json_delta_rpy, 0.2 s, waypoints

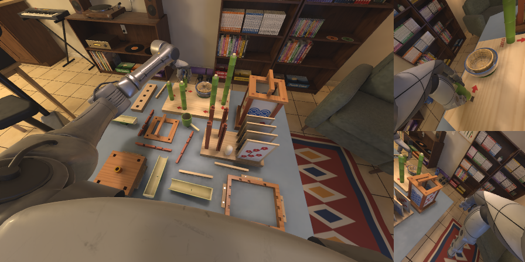R 473 -441 415, 0 0 -100, 99 17 0, 104, tips 9 -10 133, 25 112 135, 6 113 135, -11 113 131. L 818 236 98, -1 0 -100, -77 64 1, 20, tips 15 -32 134, 25 -68 136, 6 -68 135, -11 -63 131. Base. Head 12 55. Camera 126 12 597, 56 12 -82, 21 -98 0

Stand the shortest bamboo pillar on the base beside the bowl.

{"right": {"position": {"x": -0.4, "y": 1.5, "z": 0.7}, "rotation": {"roll": -0.1, "pitch": 0.0, "yaw": 0.0}, "thumb": {"thumb_x": 0.0, "thumb_y": 0.2, "thumb_z": 0.1}, "index": {"index_x": 0.0, "index_y": -0.1, "index_z": 0.0}, "middle": {"middle_x": 0.1, "middle_y": -0.1, "middle_z": 0.0}, "ring": {"ring_x": 0.0, "ring_y": -0.1, "ring_z": 0.0}}, "left": {"position": {"x": -1.1, "y": 0.6, "z": -8.4}, "rotation": {"roll": -0.2, "pitch": -0.3, "yaw": 0.0}, "grip": 0.05, "thumb": {"thumb_x": 1.0, "thumb_y": -18.5, "thumb_z": -6.0}, "index": {"index_x": -2.0, "index_y": 12.5, "index_z": -4.5}, "middle": {"middle_x": -0.2, "middle_y": 7.9, "middle_z": -3.0}, "ring": {"ring_x": 0.0, "ring_y": 0.1, "ring_z": 0.0}}, "head": {"pan": 0.1, "tilt": 0.0}}
